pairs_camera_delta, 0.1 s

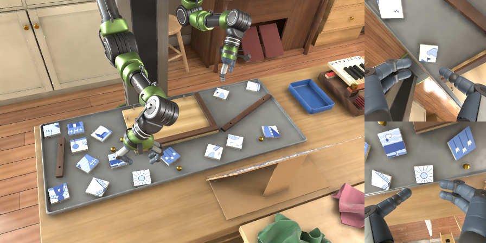R -134 131 1013, -3 67 74, 98 -14 17, 50, tips 0 -34 131, 12 33 133, -12 33 133. L 185 -194 1329, -3 67 74, -39 67 -63, 50, tips 0 34 131, 12 -33 132, -12 -33 132. Base. Camera 1704, 4 -68 -73

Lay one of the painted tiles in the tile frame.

R: position x=-1 y=+8 z=+9 grip=+1 thumb thumb_x=+0 thumb_y=+0 thumb_z=+0 index index_x=+0 index_y=+0 index_z=+0 middle middle_x=+0 middle_y=+0 middle_z=+0 | L: position x=-1 y=+8 z=+9 thumb thumb_x=+0 thumb_y=+0 thumb_z=+0 index index_x=+0 index_y=+0 index_z=+0 middle middle_x=+0 middle_y=+0 middle_z=+0 | base forward=+0 left=+0 turn_left=+0.0
